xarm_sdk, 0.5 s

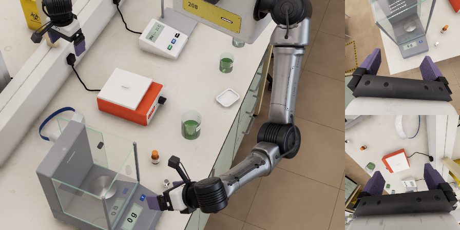R 375 -357 1327, 0 0 -100, 0 -100 0, 94. L 617 183 1242, 8 -76 -64, -90 22 -37, 94. Base. Camera 1196 601 2527, -51 -34 -79, -56 83 0
right.set_servo_cartesian([374.8, -357.5, 1326.6, 180.0, -0.1, -0.1])
right.set_gripper_position(850)
left.set_servo_cartesian([617.1, 183.2, 1241.7, -149.8, -42.0, -125.0])
left.set_gripper_position(850)
base.move(0.0, 0.0, 0.0)

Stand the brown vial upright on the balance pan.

left.set_servo_cartesian([562.2, 141.0, 1195.0, -141.9, -28.7, -125.4])
left.set_gripper_position(705)
base.move(0.1, 0.0, 0.0)
